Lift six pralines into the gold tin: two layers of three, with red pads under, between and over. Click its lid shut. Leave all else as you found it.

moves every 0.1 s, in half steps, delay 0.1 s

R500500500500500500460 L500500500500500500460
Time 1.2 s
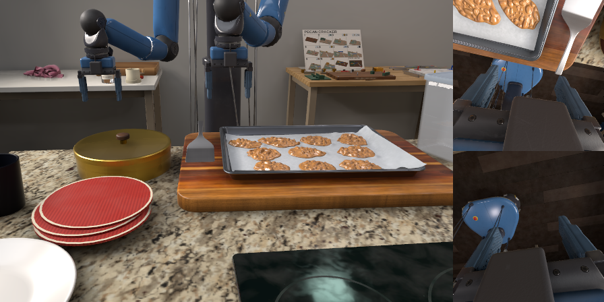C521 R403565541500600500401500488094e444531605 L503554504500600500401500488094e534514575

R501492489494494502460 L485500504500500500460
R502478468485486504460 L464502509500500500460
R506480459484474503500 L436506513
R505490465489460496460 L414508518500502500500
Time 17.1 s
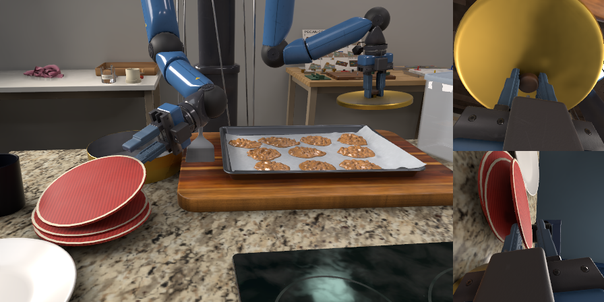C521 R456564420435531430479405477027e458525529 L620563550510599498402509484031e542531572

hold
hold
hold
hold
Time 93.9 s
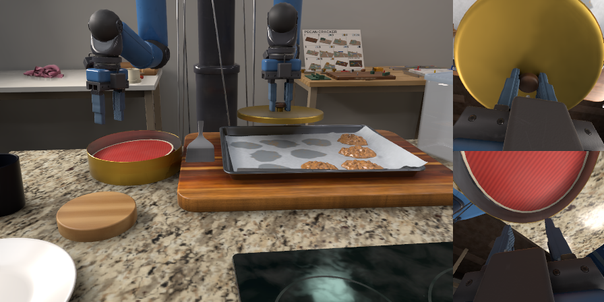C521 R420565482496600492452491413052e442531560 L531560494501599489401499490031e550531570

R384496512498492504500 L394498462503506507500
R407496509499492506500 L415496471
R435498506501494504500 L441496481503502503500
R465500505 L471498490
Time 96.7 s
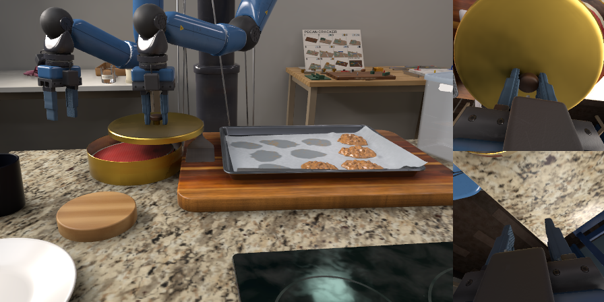C521 R395564485494599491458489410052e439531555 L455563468500600500400500493031e508509526

L457516486
L467516488
L481510492
hold
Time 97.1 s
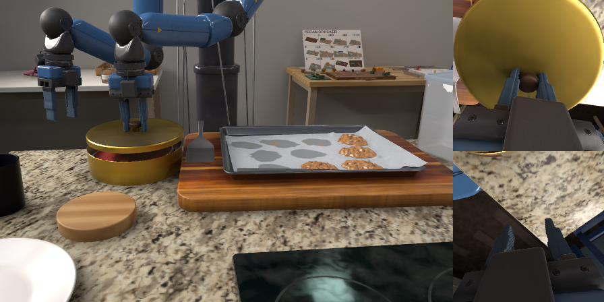C521 R395564485494599491458489410052e439531555 L447566465500600500400501493031e502502522

hold
hold
hold
hold
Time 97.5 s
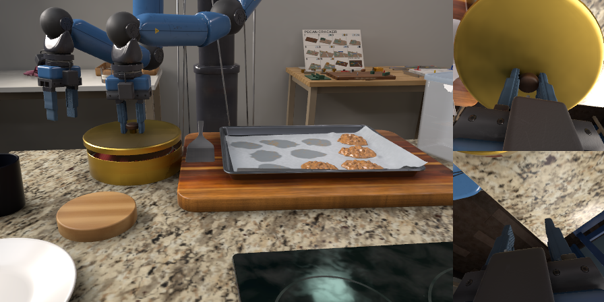C521 R395564485494599491458489410052e439531555 L446566465500600500400500493031e502502522

L501498502
hold
hold
L503512503
L503522503
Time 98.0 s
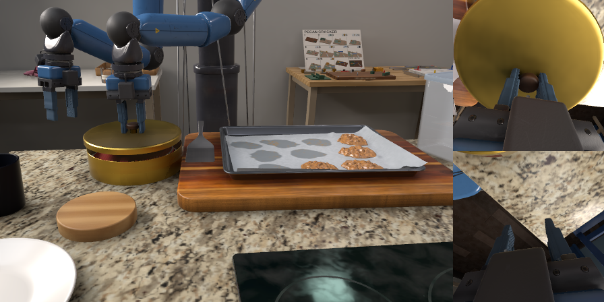C521 R395564485494599491458489410052e439531555 L446566465500600500400500493031e502502522

L501522502
L500518500
L500516500
L501514502
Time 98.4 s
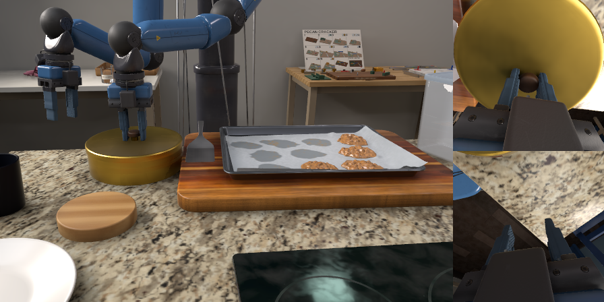C521 R395564485494599491458489410052e439531555 L447572466500600500400500493031e502502522

L500508500
hold
hold
hold
L500508500
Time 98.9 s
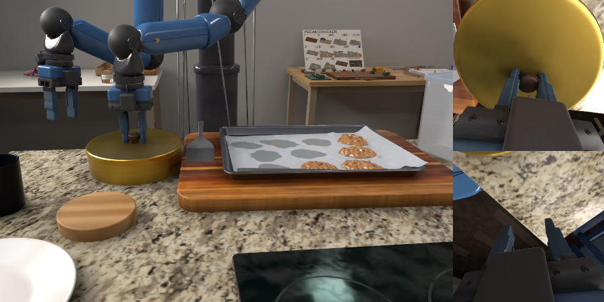C521 R395564485494599491458489410052e439531555 L447573465501600500400501493031e502501522

L500512500
L501516502
L501520502
hold
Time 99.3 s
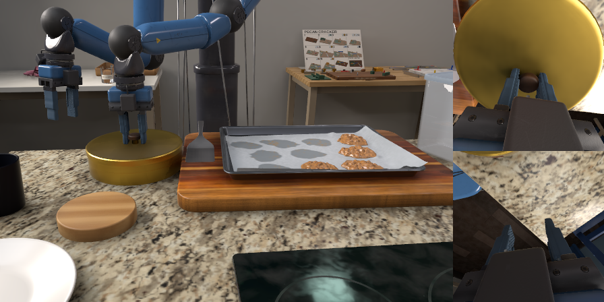C521 R395564486494599491458489410052e439531555 L447573465500600499400500493031e502501521

hold
L501510502
L501504502
L501494502
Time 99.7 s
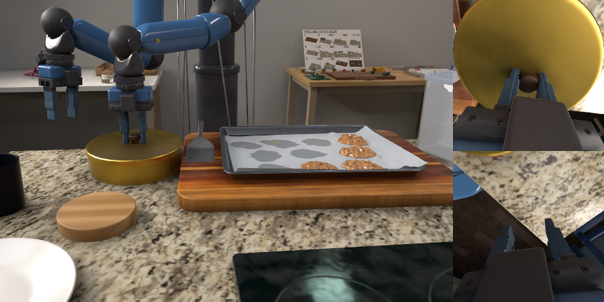C521 R395564485494599491458489410052e439531555 L447573465500600500400500493031e502502522

L501488502
L500486500
hold
hold
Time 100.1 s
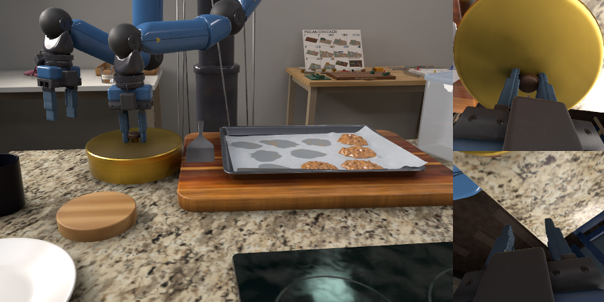C521 R395564485494599491458489410052e439531555 L447572465500600500400500493031e502502522

hold
hold
L500502500
L498508501500500500522
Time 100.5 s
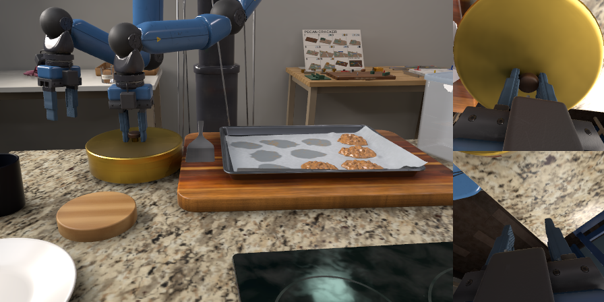C521 R395564485494599491458489410052e439531555 L447572465500600500400500493031e502502522

L500506503
hold
hold
L501500502
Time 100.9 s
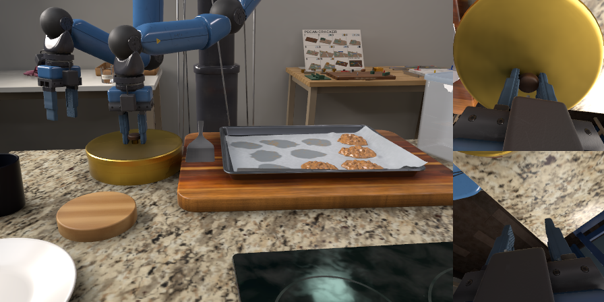C521 R395564485494599491458489410052e439531555 L447573466500600500400500493040e502502522

hold
L500496500
L500474500
L504450505
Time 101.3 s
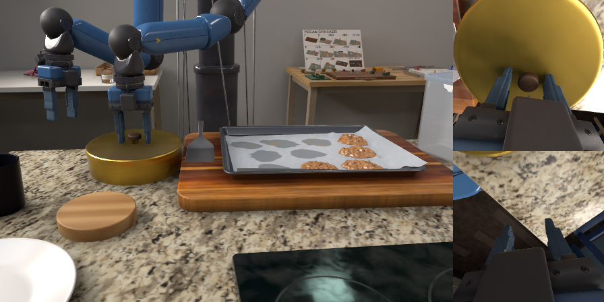C521 R395564485494599491458489410052e439531555 L447571465500600500400500493053e502502522

L519440520
L537442537
L553454552
L560464562
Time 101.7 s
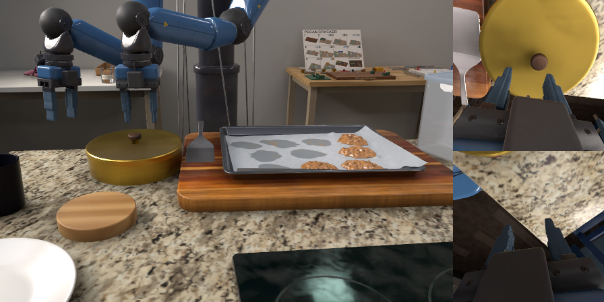C521 R395564485494599491458489410052e439531555 L452559471500600500400500493053e507508527

L553474555
L537484539500500500500
L519492520
hold
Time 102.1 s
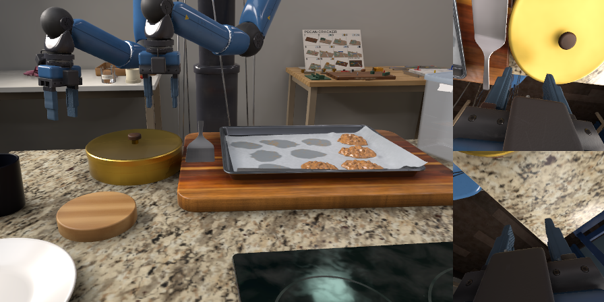C521 R395564485494599491458489410052e439531555 L462554481499600499400499493053e516518536

L500500500
hold
hold
hold
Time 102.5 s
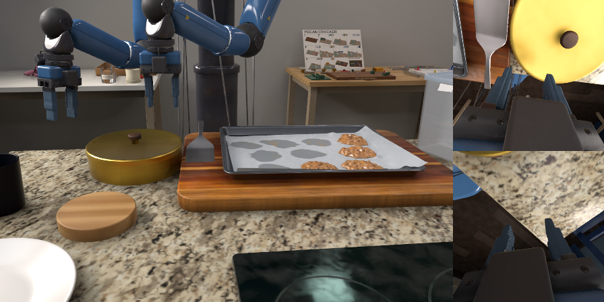C521 R395564485494599491458489410052e439531555 L462554481500600500400499493053e517518536

L501500502
hold
hold
hold
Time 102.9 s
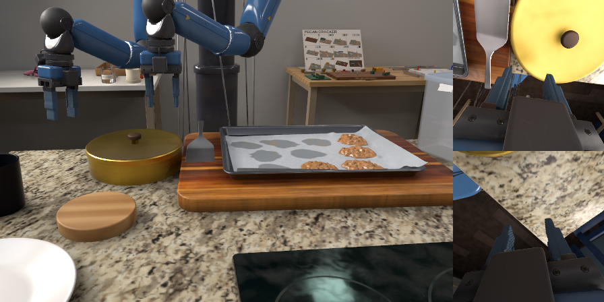C521 R395564485494599491458489410052e439531555 L462554482500600500400499493053e517518536

hold
hold
hold
hold
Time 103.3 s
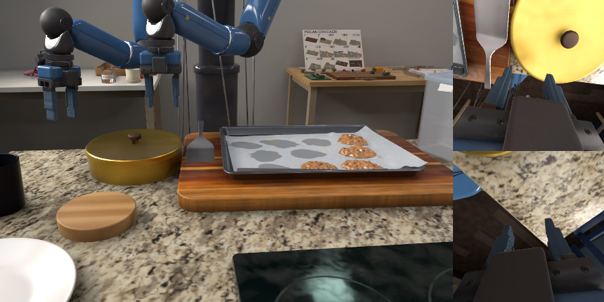C521 R395564485494599491458489410052e439531555 L462554482500600500400500493053e517518536

hold
hold
hold
hold
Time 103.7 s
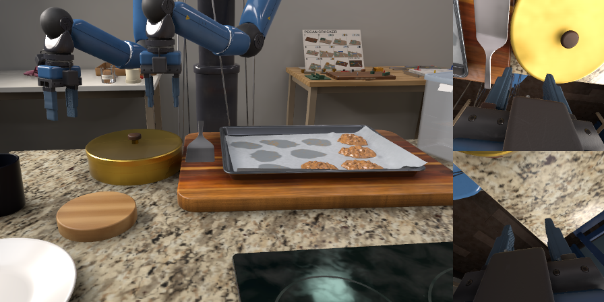C521 R395564485494599491458489410052e439531555 L462554482500600500400500493053e517518536

done
